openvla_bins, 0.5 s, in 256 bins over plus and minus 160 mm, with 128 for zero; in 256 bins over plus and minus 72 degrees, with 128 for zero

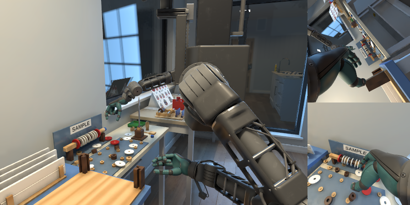R -246 93 1229, -17 97 -18, -92 -9 39, 39, tips 15 10 125, 15 84 126, 6 44 74, -10 40 66. L 10 256 821, -100 4 -8, 8 22 -97, 45, tips 15 -17 124, 24 -77 126, 7 -77 125, -10 -40 66. Base. Camera 557, 0 -98 -22

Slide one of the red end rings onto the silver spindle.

137 190 192 128 147 132 103 128 128 128 128 128 128 128 128 128 128 128 128 128 128 128 128 128 128 120 128 128 128 128 128 128 128 128 128 128 128 128 128 128 128
